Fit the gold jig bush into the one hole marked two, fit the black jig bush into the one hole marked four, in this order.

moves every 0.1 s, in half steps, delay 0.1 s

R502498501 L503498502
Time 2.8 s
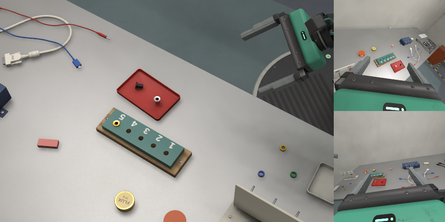C558 R486729547445506417417497555110e554807618 L531725416414551492478478595110e645737370

L502498501
L498502499
L495506497504498500500e495506501
L490510494508496498500e488510500
L484516491511494497500e484516500
L481524489513492498500e483522502
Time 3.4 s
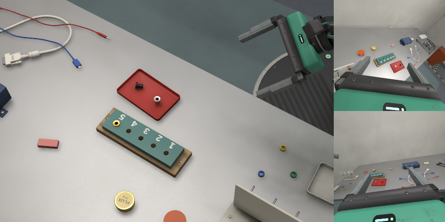C558 R486729547445506417417497555110e554807618 L529727415415552492476474594110e643739370

L475530488515492497500e477528503
L469534489516492496500e470530503
L463542492517492494500e463532504
L457550498518490492500e453534505
L451554504518490492500e448536507
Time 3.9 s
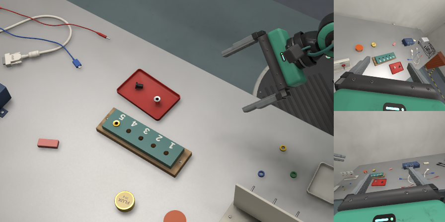C558 R486729547445506417417497555110e554807618 L521737412418556494468462587110e635747371

L446558510518492489500e443534506
L441564519516492488500e435534508
L438566527514492487500e429528510
L437568537512494488500e422522515
L434568545510494487500e419514515
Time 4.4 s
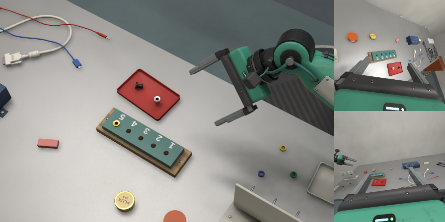C558 R486729547445506417417497555110e554807618 L505754416424565497457453577110e618754374

L435570552505496487500e413508519
L437566553501496487500e412500520
L440564555495496488500e410492524
L443558555491496488500e409482526
L446554552487498490500e409474528
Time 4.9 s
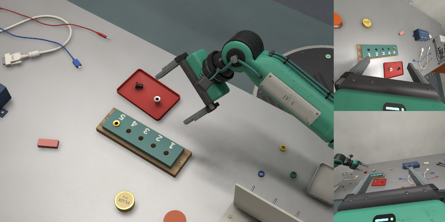C558 R486729547445506417417497555110e554807618 L489771428432573496449457574110e599754378

L451548545483498493500e417468528
L455542538481496493500e421462528
L458534529479496497500e424458532
L460526521476496498500e432454530
L464518509475496499500e438454531
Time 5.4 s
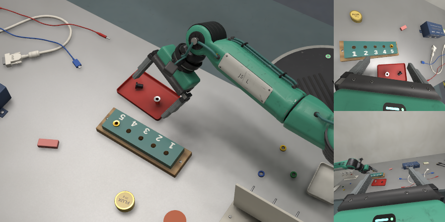C558 R486729547445506417417498555110e554807618 L474785439438576480444475579110e574743387

L467512501476496502500e442448531
L468506495475496504500e451452529
L471498490476496505500e459456527
L473494487478498506500e463462527
L479490485481498505500e471462522
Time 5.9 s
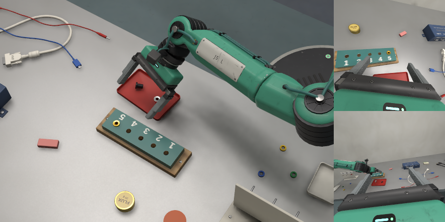C558 R486729547445506417417498555110e554807618 L466787439437569463441490580110e563733393

L482490487484498504500e474466522
L486488487486496504500e481474517
L490490489489498503500e485482514
L495492493
L499498497497500501500
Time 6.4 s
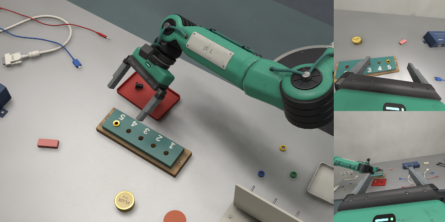C558 R486729547445506417417498555110e553807618 L460785435436559452440500580110e558724398

L500498500499500502500
L502498501
hold
hold
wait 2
L504496500
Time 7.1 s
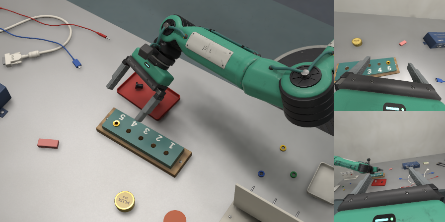C558 R486729547445506417417498555110e553807618 L460785435435559451440500580110e558724398

hold
hold
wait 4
L496504495500500500460
L489510491500500500460
L479518485500500500460
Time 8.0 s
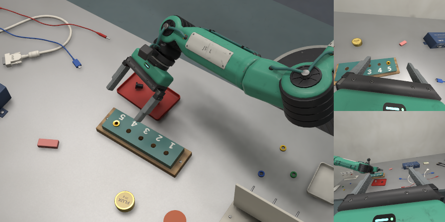C558 R486729547445506417417498555110e553807618 L460786434436559451440500580096e558724398

L473526482500500500460
L475538483500500500467
L480546486
L489542491
L498534496
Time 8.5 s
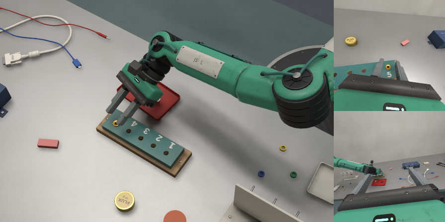C558 R486729547445506417417498555110e553807618 L453795430436559451440500580034e556729400

L503520499
L503510502
L502502501
hold
hold
hold
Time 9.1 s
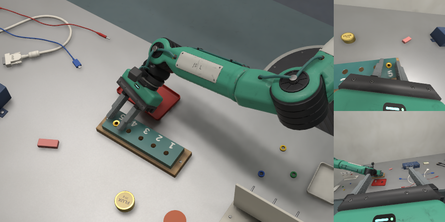C558 R486729547445506417417498555110e553807618 L453799430436559451440500580034e555732401

L503498499500500500466
hold
hold
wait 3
L503488499
L503478499
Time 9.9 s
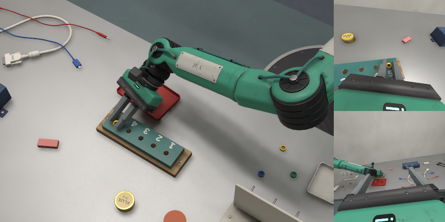C558 R486729547445506417417498555110e553807618 L453799430436559451440500580017e555732401

L503460499e498476499
L506448497
L525444485
L548452470
L567468453
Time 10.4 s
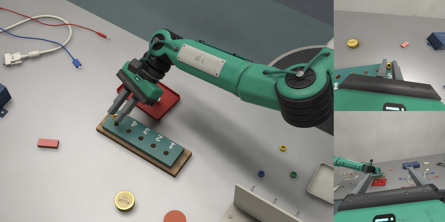C558 R486729547445506417417498555110e554807618 L456788428436559451440500580017e560725395

L579488444
L576500445
L564502454
L543512470
L526520483
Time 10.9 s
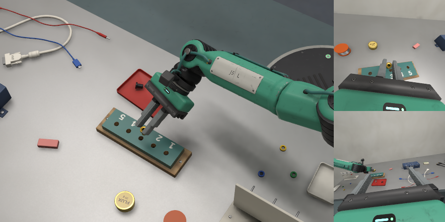C558 R486729547445506417417497555110e554807618 L474786415435559451440500580017e576724383

R501500503 L513518494
L504508500
L502502501
hold
hold
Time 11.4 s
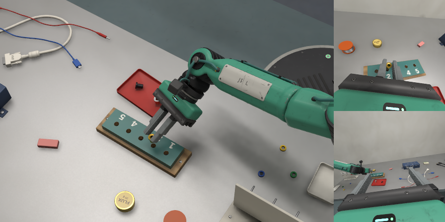C558 R486729547445506417417498555110e554807618 L476790413436559451440500580017e577725382

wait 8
L502500501
L502502501
L501506503
L502508504e493502505
L503508502e493500505
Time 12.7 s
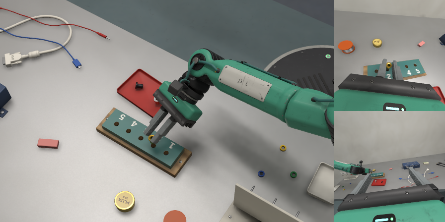C558 R486729547445506417417497555110e554807619 L476791414436559451440500580017e577726382

L502506501
L502508501
L502508501
L502508501
L502506501
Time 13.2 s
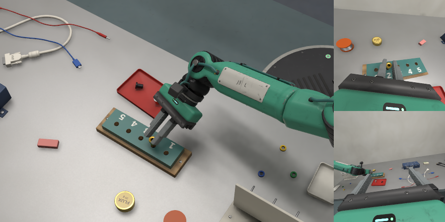C558 R486729547445506417417498555110e554807619 L476794414436559451440500580017e576726383

L502506501
hold
L503502499
L503502499
L500502500
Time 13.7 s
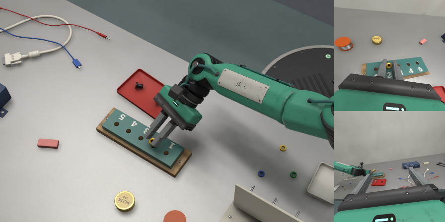C558 R486729547445506417417497555110e554807619 L476795414436559451440500580017e576727383

L500502500
L502504501
L502506501
L502510501
L502508501
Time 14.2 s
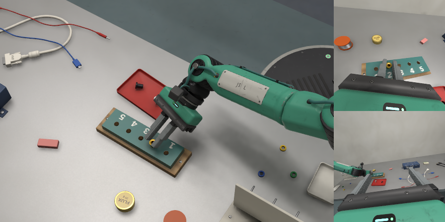C558 R486729547445506417417497555110e554807619 L476797414436559451440500580017e576728383

L502510501
L502508501
L502508501
hold
L502500501
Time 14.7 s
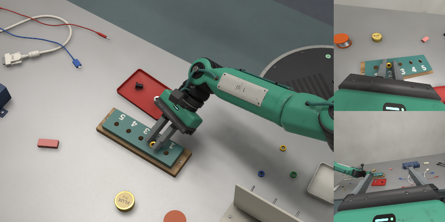C558 R486729547445506417417498555110e554807619 L476799414436559451440500580017e576729384

hold
hold
L502500501500500500517
hold
hold
L501498498
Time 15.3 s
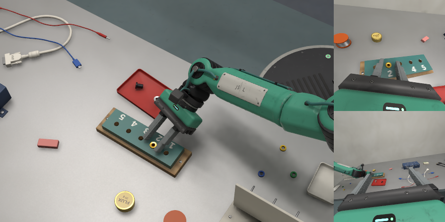C558 R486729547445506417417498555110e554807619 L476799414436559451440500580034e575730384

L503494499
L503490499
L503480502
L504468505
L508464507
L510468506
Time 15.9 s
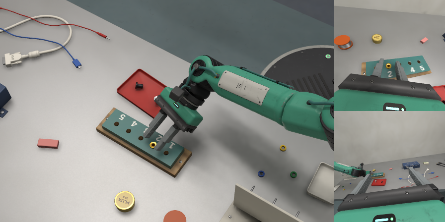C558 R486729547445506417417498555110e554807618 L477795414436559451440500580034e577727383

L510478506
L507486504
L502492504
hold
hold
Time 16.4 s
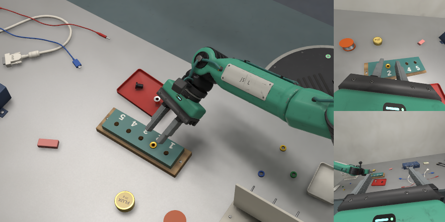C558 R486729547445506417417498555110e554807619 L478791415436559451440500580034e577726382

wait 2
L496498500498500496500
L486498496494498490500
L472500496490496481500e463504525
L463500499489498471500e453510533
L461502507490498462500e443510543
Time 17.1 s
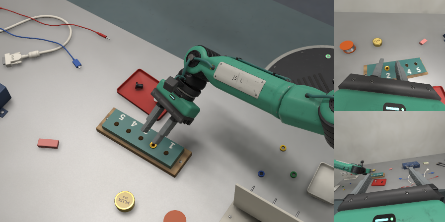C558 R486729547445506417417497555110e554807619 L474791414443563447439510579034e571726387

L459502518493500457500e434510554
L461504535498504448500e431518564
L466506554506510441500e427518573
L477510575516514437500e427518582
L485508589525520438500e436520583
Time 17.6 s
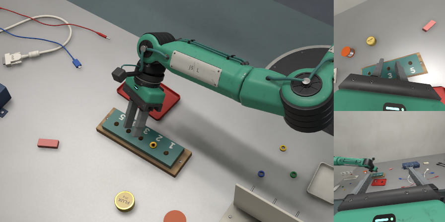C558 R486729547445506417417497555110e554807619 L464793421471580447452535580034e556729400

L493506603532526440500e441522586
L501504609538530446500
L507500611542532452500
L511496601542530460500
L511494588539526469500
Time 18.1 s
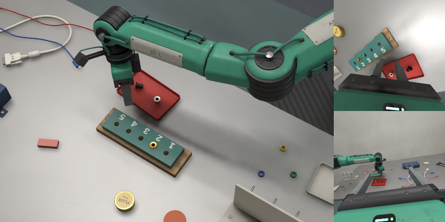C558 R486729547445506417417498555110e554807619 L462795448509597477490524596034e542733421

L511492569531522479500
L509494544521514487500
L507496520510506494500
L504498505504502498500
hold
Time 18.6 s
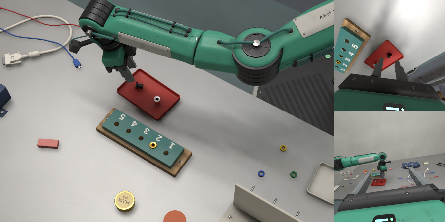C558 R486729547445506417417498555110e554807619 L464794464525597498509500600034e537736431

hold
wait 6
L504498498
hold
hold
hold
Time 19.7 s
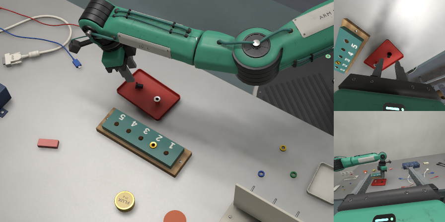C558 R486729547445506417417498555110e554807619 L464794464525597498509500600034e537736431

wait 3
L503506499500500500496
L503514499500502500500
L503522499
L503528499499504502500
L503536499
L503538499500504500500
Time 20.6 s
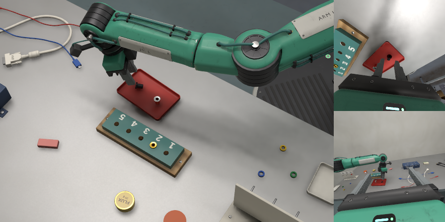C558 R486729547445506417417498555110e554807619 L464799464525597497511500599030e537739432

L503534499
L503524499
L503514499
L503508499
hold
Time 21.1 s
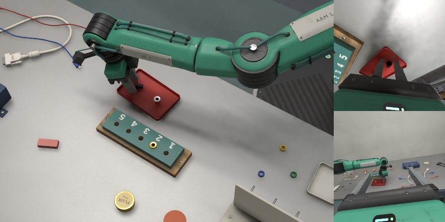C558 R486729547445506417417498555110e554807619 L464806464525597497512500599030e537742433

hold
hold
L503498499500500500470
hold
hold
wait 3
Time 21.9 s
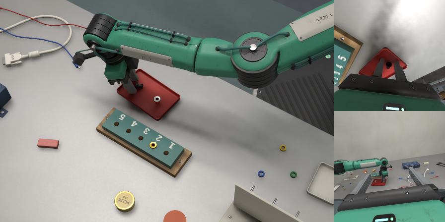C558 R486729547445506417417498555110e554807619 L464807464525597497512500599027e537743434

hold
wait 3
L503488499
L501478498501498503500
L501468498501492510500e507484476
L504462498502486517500e515480455
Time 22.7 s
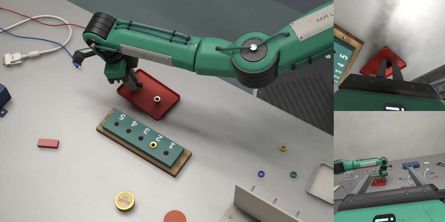C558 R486729547445506417417498555110e554807619 L464804464524597497511500599017e538741431

L504454498501478526500e523484441
L503450495501470533500
L501450487499466537500
L501452475497464537500
L501464463494464538500
